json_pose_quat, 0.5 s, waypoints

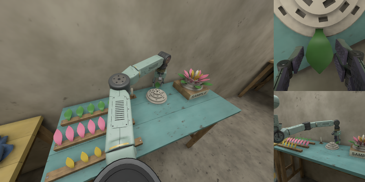R 807 -345 881, 15 -5 -99, 43 90 2, 52. Base. Camera 238 -20 1349, 74 -18 -65, -24 -97 0
{"arm": {"position": [0.807, -0.345, 0.881], "rotation": [0.079, 0.222, 0.972, -0.008], "gripper": 0.052}, "base": [0.000, 0.000, 0.000]}

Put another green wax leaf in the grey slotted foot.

{"arm": {"position": [0.805, -0.339, 0.933], "rotation": [0.079, 0.218, 0.973, -0.008]}}
